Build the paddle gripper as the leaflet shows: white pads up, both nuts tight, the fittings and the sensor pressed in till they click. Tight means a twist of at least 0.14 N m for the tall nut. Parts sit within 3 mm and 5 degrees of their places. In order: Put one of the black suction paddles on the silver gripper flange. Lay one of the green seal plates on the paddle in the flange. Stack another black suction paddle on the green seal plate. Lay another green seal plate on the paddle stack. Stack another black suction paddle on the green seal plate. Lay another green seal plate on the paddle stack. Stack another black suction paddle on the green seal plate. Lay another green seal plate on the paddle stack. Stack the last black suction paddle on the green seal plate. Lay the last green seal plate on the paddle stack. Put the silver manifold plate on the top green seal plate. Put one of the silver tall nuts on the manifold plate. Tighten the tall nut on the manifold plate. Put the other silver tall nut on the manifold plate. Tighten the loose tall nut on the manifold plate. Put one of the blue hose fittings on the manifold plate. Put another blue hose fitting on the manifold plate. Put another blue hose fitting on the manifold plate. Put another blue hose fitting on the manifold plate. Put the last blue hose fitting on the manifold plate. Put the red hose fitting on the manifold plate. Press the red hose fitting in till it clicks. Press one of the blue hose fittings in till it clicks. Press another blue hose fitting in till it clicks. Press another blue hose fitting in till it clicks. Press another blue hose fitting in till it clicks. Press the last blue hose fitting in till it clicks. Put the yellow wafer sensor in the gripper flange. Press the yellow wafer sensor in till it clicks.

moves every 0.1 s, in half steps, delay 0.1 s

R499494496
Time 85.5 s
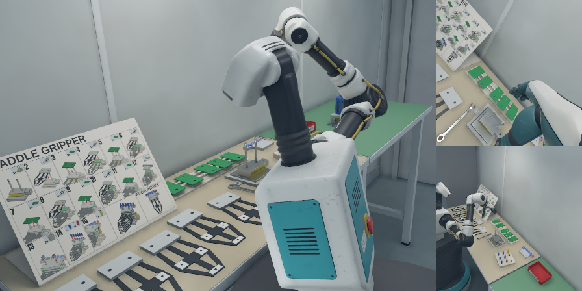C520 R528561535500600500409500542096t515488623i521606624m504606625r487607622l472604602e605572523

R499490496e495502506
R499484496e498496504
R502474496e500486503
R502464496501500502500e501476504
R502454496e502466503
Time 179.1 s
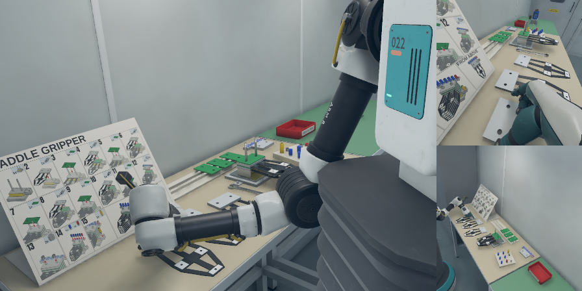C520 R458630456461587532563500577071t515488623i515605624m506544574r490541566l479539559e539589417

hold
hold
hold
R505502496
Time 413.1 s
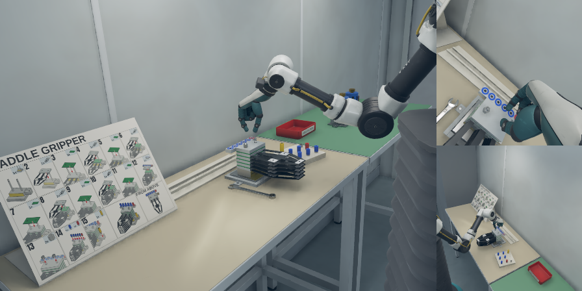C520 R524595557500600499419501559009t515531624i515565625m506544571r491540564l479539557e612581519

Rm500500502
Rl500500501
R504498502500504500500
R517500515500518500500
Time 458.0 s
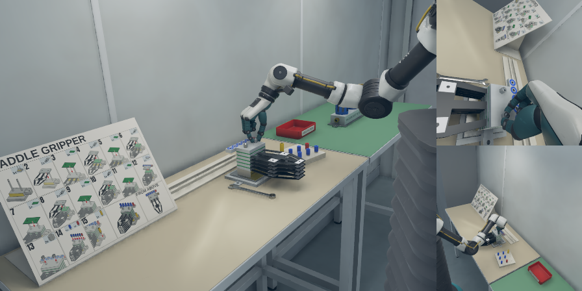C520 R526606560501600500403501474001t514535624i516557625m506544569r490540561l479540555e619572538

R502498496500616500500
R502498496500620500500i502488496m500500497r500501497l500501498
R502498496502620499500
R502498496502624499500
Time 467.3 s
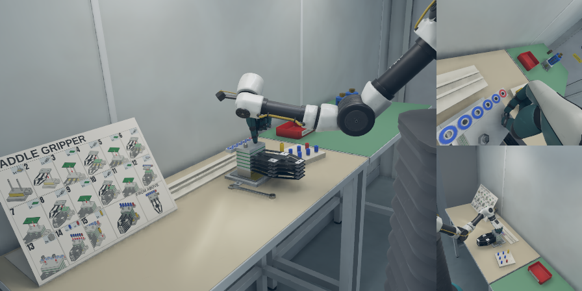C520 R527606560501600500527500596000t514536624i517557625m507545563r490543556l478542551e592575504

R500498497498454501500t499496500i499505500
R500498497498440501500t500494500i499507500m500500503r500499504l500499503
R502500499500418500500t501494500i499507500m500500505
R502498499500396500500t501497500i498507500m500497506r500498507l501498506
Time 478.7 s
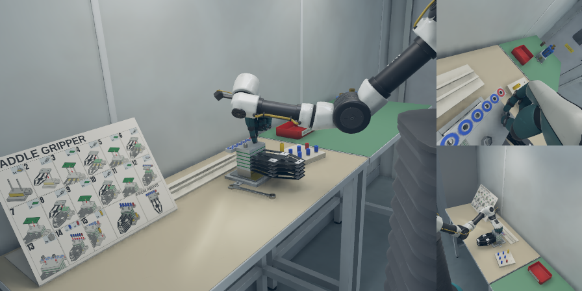C520 R527606559501600500540500592000t516537623i524558624m507545562r490543556l478542551e589572504

Rt499496500i493504500
R499498498i498503499
Ri499502500
Ri499499500
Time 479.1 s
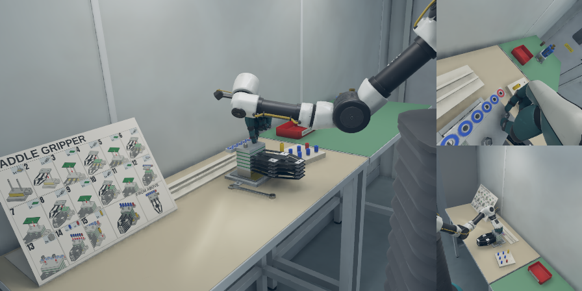C520 R526606560500600500540500592006t515533623i517562624m507545562r490543556l478542551e589572505

R502496496t500498500i499497500m500500501r500500501l500500501
Rt500496501i499500501m500499505r500499502l501498503
Ri499502501m500498507r500498506l500499503
Rm500499506
Rm500500504r500499504l500500502
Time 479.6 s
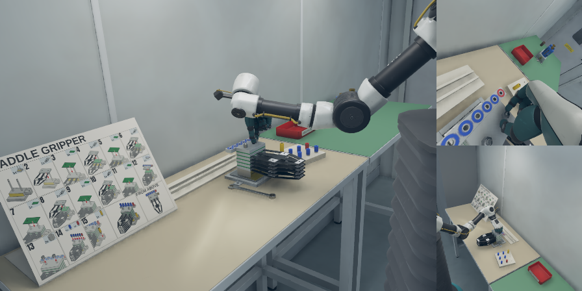C520 R526606560500600500540500592008t515530624i516563625m507544567r490541559l478540554e589572504

Ri500501500r500499503
R503494498m499500502r500500502l500500502
R503480498i500501500m499500502r500500502
R502464499m500500502r500500502l500500502
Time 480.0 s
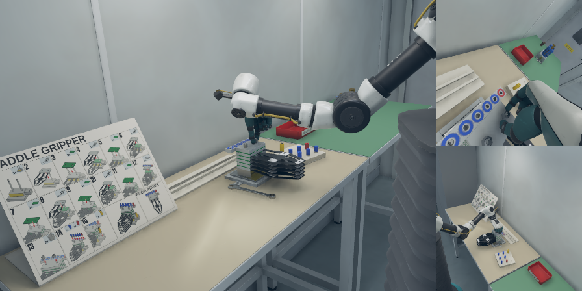C520 R526606559500600500540500592010t515529624i516564625m507544571r490540564l478540556e589572504

R500456497i499501500m500500502
R500462497m500500502
R502476496l501500501
R502486499
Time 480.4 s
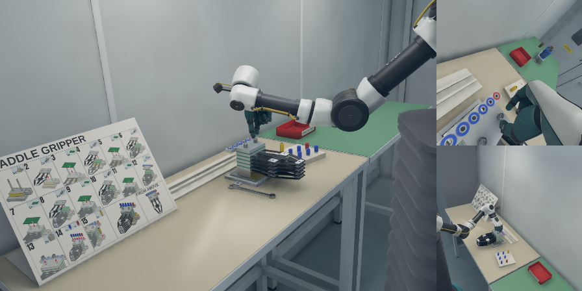C520 R527599559500600500540500592010t515529624i515565625m506543573r490540566l478540558e588571505

hold
Rl500499501
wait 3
Rt500495502i500506502m500500505
Rt499483503i500519502m499504522
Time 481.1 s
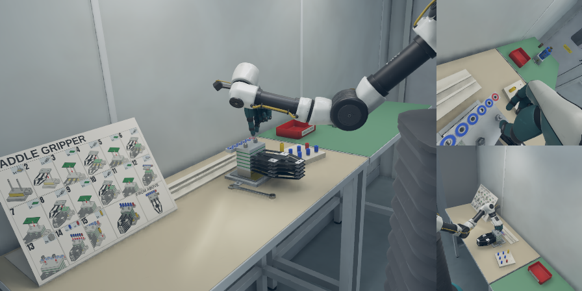C520 R526598560500600500540500592010t515529624i515566625m506543574r490540566l478539559e588571505

Rt500470501i505531500m498527543
Rt500466498i505530498m497549545
Rt501475496i508521497m501557527l501500501
Ri505510498m502536507
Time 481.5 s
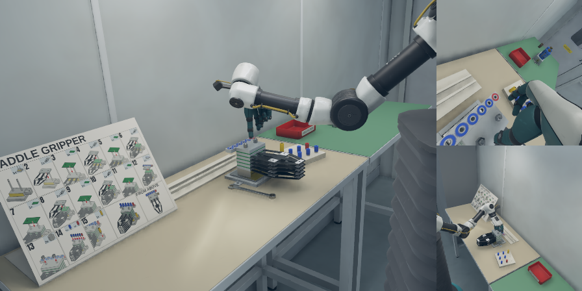C520 R526598560500600500540500592065t515501626i519596627m504567618r490540566l478539559e588571505

Rm502518499
Rm501506499
hold
Rt500508502i500495501m500494500
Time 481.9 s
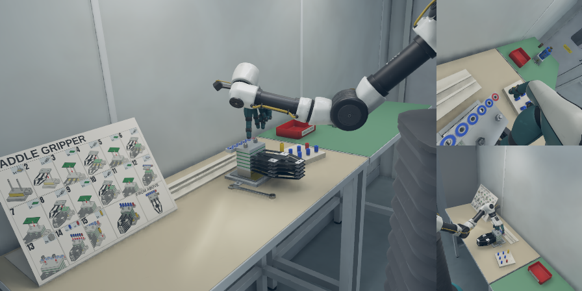C520 R526598560500600500540500592096t515488623i523604625m506605625r490540566l479539560e588571505

R506498501t500518501i500488500m500488500
R511498504500498500500i500490500m500488500
R519498508t499512500i501494499m500488500
R525498513500496500500t499513500i501491499m500488500
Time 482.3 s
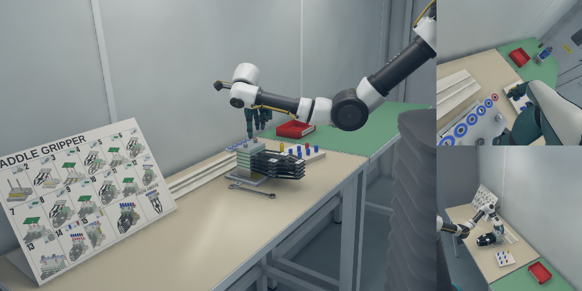C520 R527598560500600500540500592076t516503624i523593626m506595625r490540566l479539560e588571505

R532502518500494500500t500515500i500489500m500488500
R538506524500492500500t500514500i500489500m500488500
R544508527503492500500t500510500i500488500m500488500
R546510527503492500500t500507500i500488500m500488500
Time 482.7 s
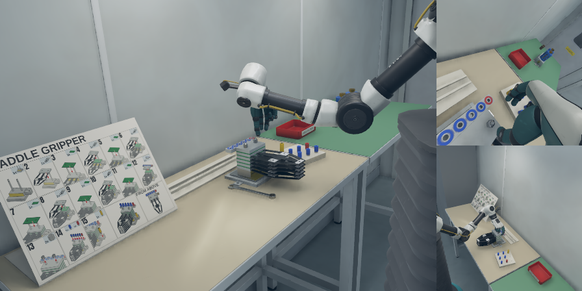C520 R533599564500600500537500593047t515519624i524582626m506580625r490540566l479539560e594575509

R548512529502492499500t500501500i500489500m500495500
R548514529502492499500t500502500i500494500m500495500
R546514530503490500500t500503499i500498499m500498499
R546516530503490500500t501517496i499493498m500491498r500500498l500500498
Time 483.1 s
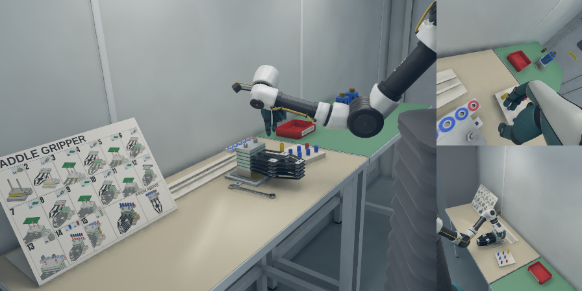C520 R541602570501600501531499595030t515524624i524569626m506570625r490540566l479539560e603579514

R546516530502490499500t501504499i500497499m500498499r501500500l500500499
R548518529502492499500t501512497i499492499m500494499r500501498l500500498
R546520527502492499500t499492502i500503501m500503501r500500501l500500501
R544522527503492500500
